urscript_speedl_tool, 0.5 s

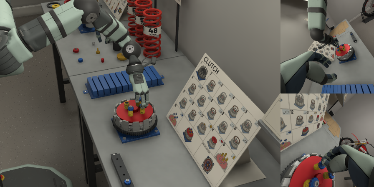R 2 930 1274, 1 100 -6, 26 -7 -96, 0, tips 21 42 99, 19 49 104, 5 48 104, -8 36 48. L -153 801 1534, 4 97 -26, -76 20 62, 29, tips 13 -18 105, 20 -60 105, 5 -60 106, -8 -34 55. Base. Camera 1054, -1 57 82, 100 1 0

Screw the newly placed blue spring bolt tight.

speedl(in_tool([0.000, -0.001, 0.000, 0.00, 0.00, 0.00]), a=5) # right
rq_move(138) # right
set_thumb([-0.010, -0.050, 0.005]) # right
set_index([0.002, 0.020, 0.002]) # right
set_middle([0.001, 0.020, 0.004]) # right
set_ring([0.000, -0.002, 0.010]) # right
speedl(in_tool([0.000, 0.001, -0.001, 0.00, 0.00, 0.00]), a=5) # left
rq_move(163) # left
set_thumb([0.000, 0.000, 0.000]) # left
set_index([0.000, 0.000, 0.000]) # left
set_middle([0.000, 0.000, 0.000]) # left
set_ring([0.000, 0.000, 0.000]) # left
set_base([0.000, 0.000, 0.002])
